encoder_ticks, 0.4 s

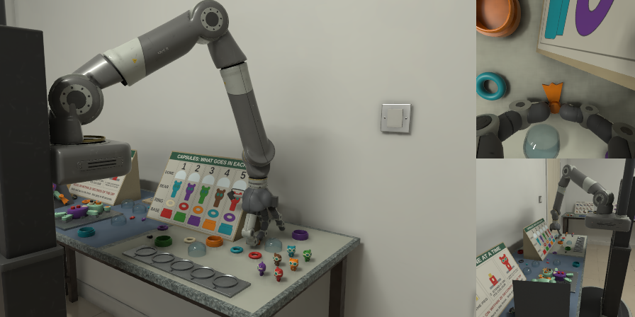R joints 26 52 1 109 -3 20 -46, 512 -208 9, 3 1 -100, 97 23 3, 11, tips 0 -19 158, 30 123 158, 0 15 160, -30 123 158. Torso joints 854. Base. Camera -376 -929 441, 73 67 -15, 67 -74 1
2343,2641,2056,3294,2012,2275,1530,11,0,-19,158,30,123,158,0,15,160,-30,123,158,854,0,0,2048

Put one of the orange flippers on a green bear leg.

2343,2635,2056,3296,2011,2279,1529,0,0,-17,157,30,115,165,0,11,159,-30,111,167,854,0,0,2048
